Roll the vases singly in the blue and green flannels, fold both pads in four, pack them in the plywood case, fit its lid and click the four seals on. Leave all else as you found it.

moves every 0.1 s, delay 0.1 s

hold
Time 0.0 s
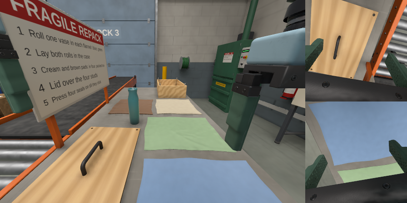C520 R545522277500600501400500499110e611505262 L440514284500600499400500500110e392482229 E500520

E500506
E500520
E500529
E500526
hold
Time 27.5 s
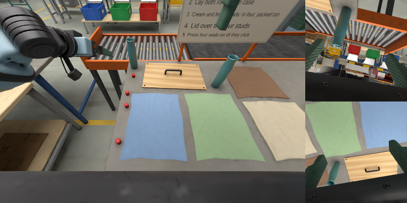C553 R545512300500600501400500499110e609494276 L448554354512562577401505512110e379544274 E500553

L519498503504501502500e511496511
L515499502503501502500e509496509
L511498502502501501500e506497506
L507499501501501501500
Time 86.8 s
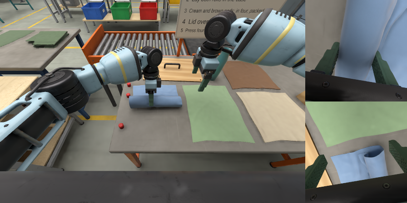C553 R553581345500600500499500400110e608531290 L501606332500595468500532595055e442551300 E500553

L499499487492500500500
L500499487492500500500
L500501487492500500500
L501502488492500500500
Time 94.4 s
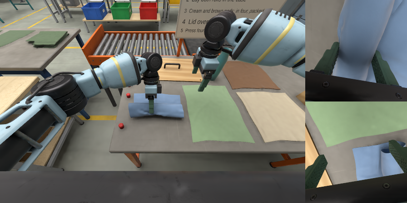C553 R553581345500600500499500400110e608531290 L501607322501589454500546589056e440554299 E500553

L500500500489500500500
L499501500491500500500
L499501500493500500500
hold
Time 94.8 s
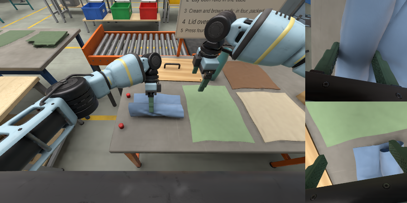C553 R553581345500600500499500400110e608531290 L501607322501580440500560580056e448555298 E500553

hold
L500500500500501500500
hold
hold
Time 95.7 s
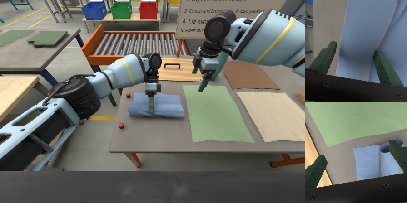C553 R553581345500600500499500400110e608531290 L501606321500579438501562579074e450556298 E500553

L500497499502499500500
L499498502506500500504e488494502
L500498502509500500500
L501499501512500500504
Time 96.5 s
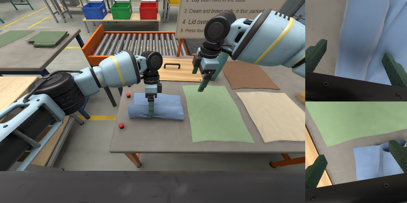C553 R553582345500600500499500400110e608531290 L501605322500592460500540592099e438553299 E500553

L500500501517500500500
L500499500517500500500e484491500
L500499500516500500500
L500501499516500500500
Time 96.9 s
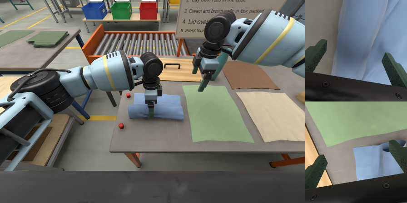C553 R553581345500600500499500400110e608531290 L501605322501599488500512599099e429549299 E500553

L500502499516500500500
L500502500516500500500
L500501501516500500500
L500501500516500500495
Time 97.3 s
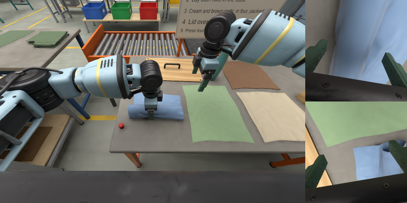C553 R553581345500600500499500400110e608531290 L501606322501599510500490599099e426548299 E500553

L501501501516500500500
L500501501516500500494
L500501501517500500495e501496501
L500501500516499500494
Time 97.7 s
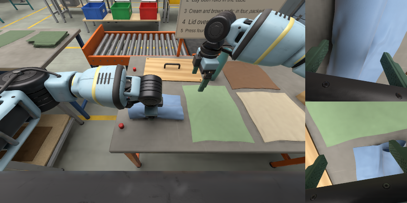C553 R553581345500600500499500400110e608531290 L501607322501594535500465594093e424548299 E500553

L501500500513500500500
L500501500510500500494
L500502501505500500500
L500503503501500500494
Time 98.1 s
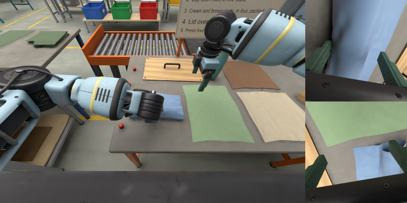C553 R553581345500600500499500400110e608531290 L501607322500585553500447585081e425547299 E500553

L500503503
L500503502500500500494
hold
L500500501500500500495
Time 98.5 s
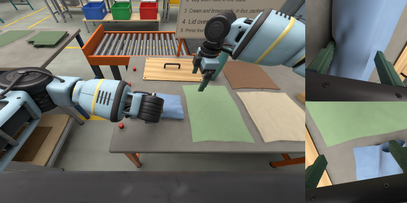C553 R553581345500600500499500400110e608531290 L501608323501584554499446584069e425548299 E500553

hold
L500500500500500500494
hold
L499501500500500500494
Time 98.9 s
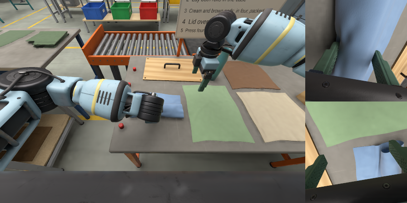C553 R553581345500600500499500400110e608531290 L501608323501584554499446584058e425548299 E500553

hold
L500500500
hold
L500500500500500501494
hold
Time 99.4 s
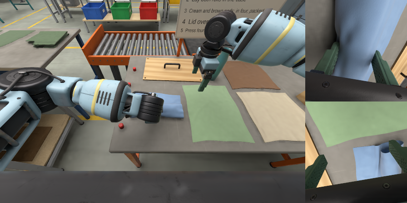C553 R553581345500600500499500400110e608531290 L501608323501584554499446584056e425548299 E500553

L500500500500500500500
hold
hold
L500500500497500500500
L500499500493500500500
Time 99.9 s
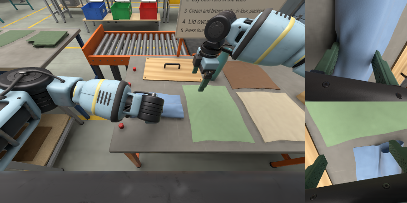C553 R553581345500600500499500400110e608531290 L501608323500584554500446584056e426548299 E500553

L500498500489500500500
L500497499486500500500
L500498499485500500500
L500499499485500500500
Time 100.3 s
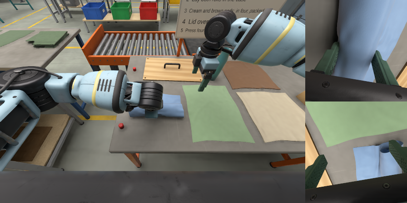C553 R553581345500600500499500400110e608531290 L501607323500593538500462593055e425548299 E500553

L500499499485500500504
L500499499485500500500
L500500499486500500500
L500500498486500500500
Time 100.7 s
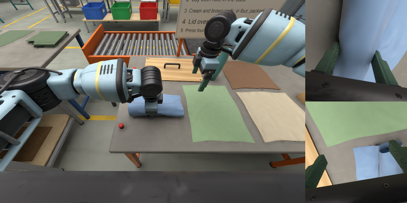C553 R553581345500600500499500400110e608531290 L501607323500599515500485599055e426548299 E500553

L500500498485500500500
L500499499485500500500
L500499499485500500500e509500501
L500500499485500500500
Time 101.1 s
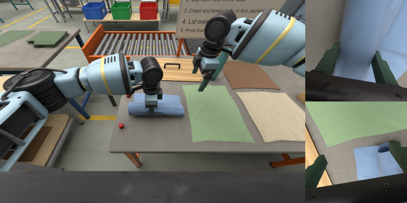C553 R553581345500600500499500400110e608531290 L501607322500600493500507600055e428550299 E500553

L500500499485500500500
L499500498485500500500
L499500498485500500500
L500500498485500500500
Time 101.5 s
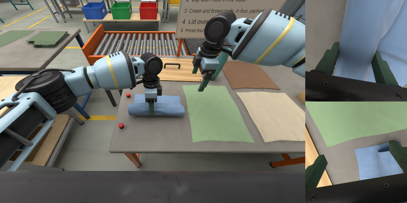C553 R553581345500600500499500400110e608531290 L501607322501594467500533594055e435552300 E500553

L500501498485500500500
L500502498486500500500
L500502499487500501500
L499502499488501501500
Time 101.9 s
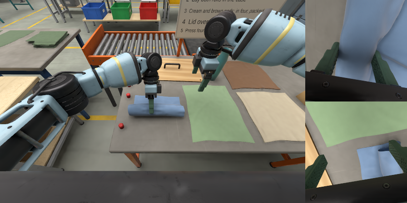C553 R553581345500600500499500400110e608531290 L501607321501586449500551586055e441554299 E500553

L499503498491500500500
L500503499494500500500
L500503499
L500503499499500501500
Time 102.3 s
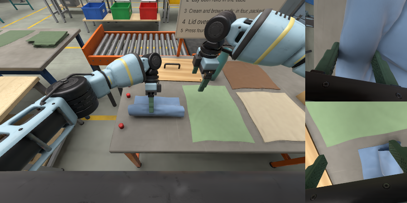C553 R553581345500600500499500400110e608531290 L501607321501579438501562579055e449555299 E500553

hold
L499503499500500500500
hold
hold
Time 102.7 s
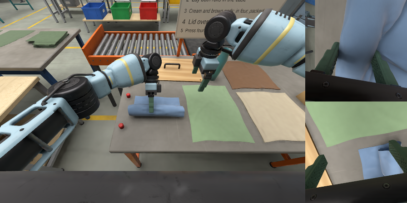C553 R553581345500600500499500400110e608531290 L501607321501578438501562578055e449555298 E500553

L500501499501500501510
L500499498501500501522
L500497497
L499496498501500500515
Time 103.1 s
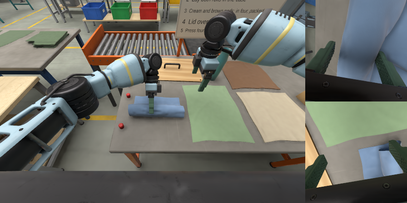C553 R553581345500600500499500400110e608531290 L501606320500579438500562579077e449555298 E500553

L499496500503500500500
L500496501506500500504
L501497502509500500500e485493501
L500499502512500500504
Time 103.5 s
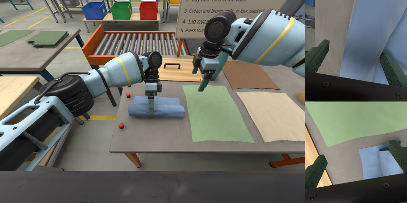C553 R553581345500600500499500400110e608531290 L501605320500584445500555584091e444553299 E500553

L500500502514500500500
L500501502516500500504
L500500502517500499500
L500500502516500499500e482491501
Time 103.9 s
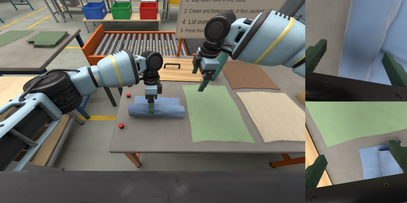C553 R553581345500600500499500400110e608531290 L501605321500593463500537593099e437552300 E500553

L500499501516500500500
L500499500516500500500
L501500500517499500500
L500502499516499500500
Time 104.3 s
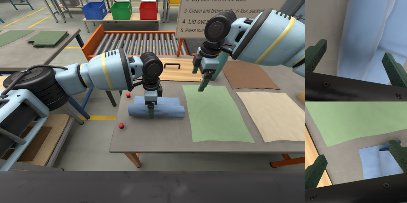C553 R553581345500600500499500400110e608531290 L501604321500599488500512599099e430548300 E500553

L500502499516500500500
L500501500517500500497
L500501500517500500500
L500501501516500500500
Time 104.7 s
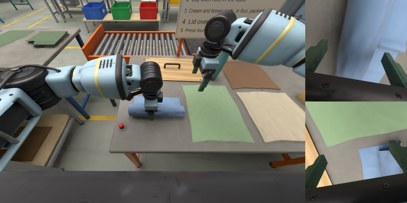C553 R553581345500600500499500400110e608531290 L501605321500599517500483599096e425546299 E500553

L500502501516500500500
L500502501516500500494e500496500
L500501501516500500500
L501501500516500500496
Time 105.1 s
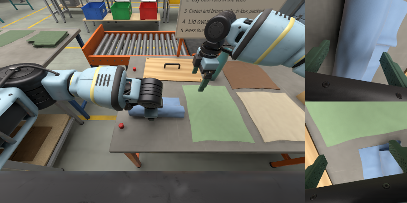C553 R553581345500600500499500400110e608531290 L501606321500591541500459591090e425545299 E500553

L500501500513500500500
L500500500510500500494
L500502502
L500503503501500500494
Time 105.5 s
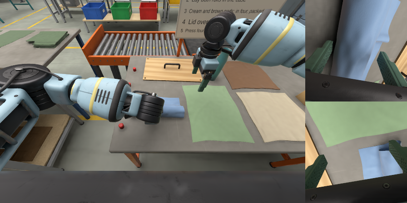C553 R553582345500600500499500400110e608531290 L501607321501584554500446584080e426546299 E500553

L500503503
L500502502500500500494
L500501501
L500501500500500500495
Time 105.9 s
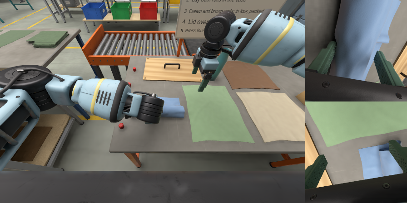C553 R553582345500600500499500400110e608531290 L501608323500584554499446584068e426547299 E500553

hold
L500500500500500500494
L500500500
L500500500500500500494
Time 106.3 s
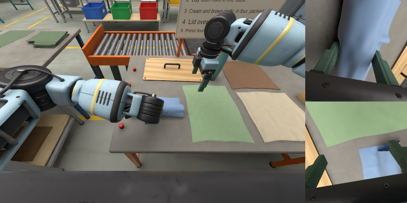C553 R553581345500600500499500400110e608531290 L501608323500584554499446584057e426547299 E500553

hold
hold
hold
L500500500500500500494
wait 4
L500499500497500501500
L500498500493500501500
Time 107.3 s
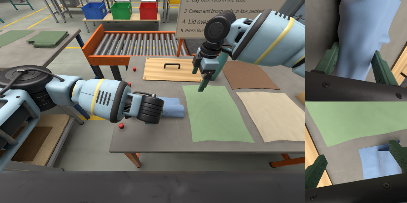C553 R553582345500600500499500400110e608531290 L501608322500584554499446584055e426547299 E500553

L500497499490500500500
L500497499487500499500
L500497500486500499500
L500498499485500500500
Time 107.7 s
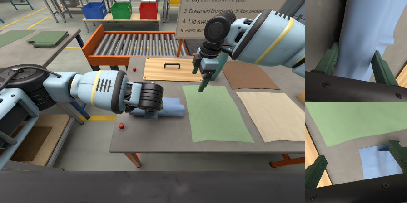C553 R553581345500600500499500400110e608531290 L501607322500592539499461592055e425546299 E500553

L500499499485500500500
L500500499486500500500e503498501
L500499499486501500500
L500498499486500500500
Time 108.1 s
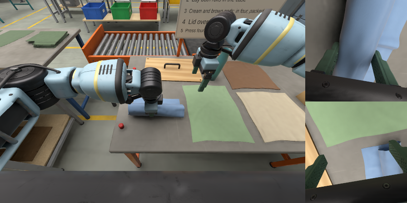C553 R553581345500600500499500400110e608531290 L501607322501599514500486599055e426546299 E500553

L500499499486500500500
L500499499485500500500
L500499499485500500500
L500499499486500500500
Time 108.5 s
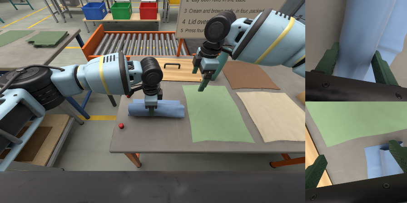C553 R553581345500600500499500400110e608531290 L501606321501600494500506600055e428547299 E500553

L500499499486500500500
L500499499486500500500
L499499499486500500500
L499499499485500500500
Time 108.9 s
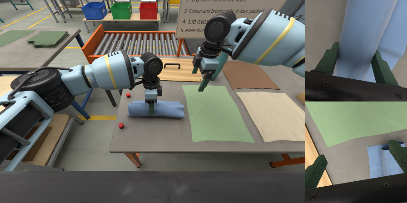C553 R553581345500600500499500400110e608531290 L501606321501596473500527596055e432550300 E500553

L500500499485500500500
L500501499486500501500
L500501499487500501500
L500501499488500500500
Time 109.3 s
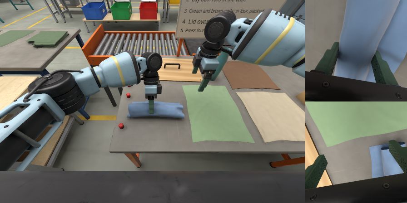C553 R553581345500600500499500400110e608531290 L501606321500587450500550587055e442553299 E500553

L500501499491500500500
L500501499494500500500
L500500499497500500500
L500499500499500500500
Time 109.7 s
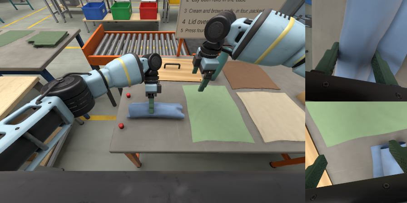C553 R553581345500600500499500400110e608531290 L501607320501581442500558581055e446554299 E500553

hold
hold
hold
L499500499500500500510
L499499498500500500522
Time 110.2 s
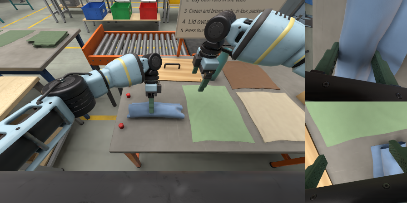C553 R553581345500600500499500400110e608531290 L501607320501581441500559581055e446554299 E500553

L500498497
L500497497500500500510e497495501
L500495499503500500500
L500495501506500500504
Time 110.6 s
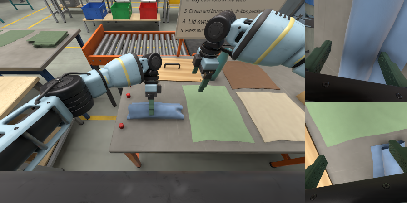C553 R553581345500600500499500400110e608531290 L501606319501581441500559581087e445554299 E500553

L500498502509500500500
L500500502511500500504
L500501502513500500500
L500500502516500500504
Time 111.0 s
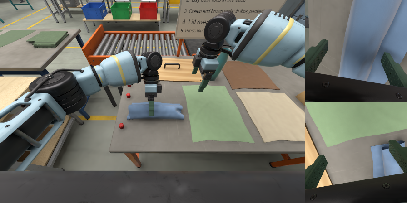C553 R553582345500600500499500400110e608532290 L501605320500588452500548588095e440552300 E500553

L500500502516500500500
L500500502516500500500
L501499501516500500500
L501499500516500499500e486491500
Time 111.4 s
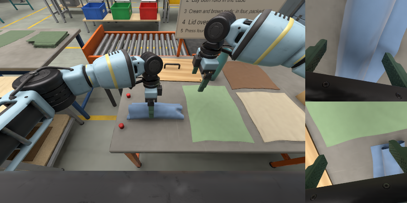C553 R553582345500600500499500400110e608532290 L501605321500597475500525597099e432549300 E500553

L500500499516500499500
L500501500516500500500
L500502500515500500500
L500502500515500500497
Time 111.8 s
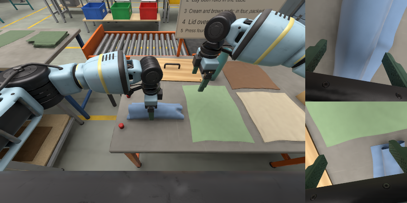C553 R553581345500600500499500400110e608531290 L501605320501600500500500600099e427546300 E500553

L500502500516500500497
L500501501516500500500
L500501501516500500500
L500501501516500500493e502494501
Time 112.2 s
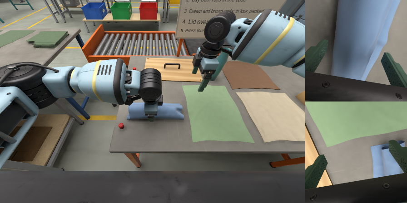C553 R553581345500600500499500400110e608531290 L501606321501597524500476597096e425545299 E500553

L500501501516500500500
L500501501515500500500
L500501500513500500500
L500501500510500500494
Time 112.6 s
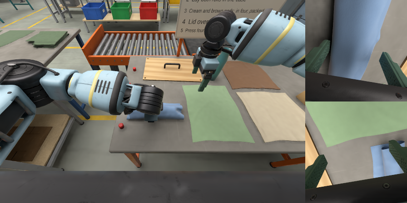C553 R553581345500600500499500400110e608531290 L501606321501587549500451587089e426544300 E500553

L501502501
L500503503501500500494
L500503503
L500502502500500500494
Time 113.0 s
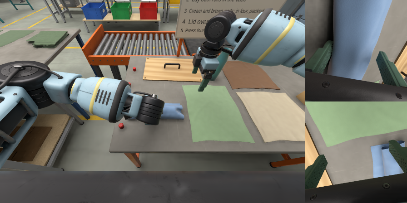C553 R553581345500600500499500400110e608531290 L501607322501584554500446584077e426544300 E500553

L500501501
L500500500500500500494
L500500500
L500500500500500500494
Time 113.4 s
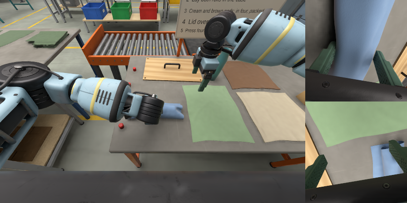C553 R553581345500600500499500400110e608531290 L501608322501584554500446584065e426545300 E500553

L500501500
L500501500500500500494
hold
L500500500500500500494
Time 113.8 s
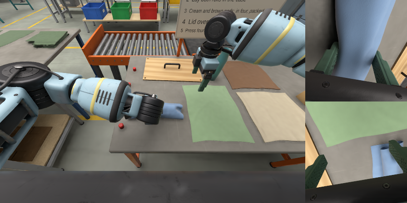C553 R553581345500600500499500400110e608531290 L501608322501584554500446584057e426545300 E500553

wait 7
L500500500497500501500
L500498500493500501500
L500497500489500500500
L500497500487500500500
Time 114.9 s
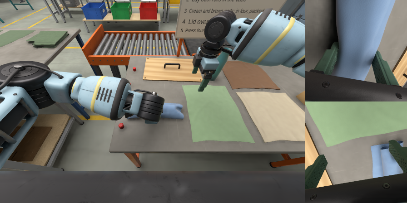C553 R553581345500600500499500400110e608531290 L501607322500588548500452588056e426544299 E500553

L500497499486500499500
L500498499486500499500
L500499499486500500500
L500499499486500500500
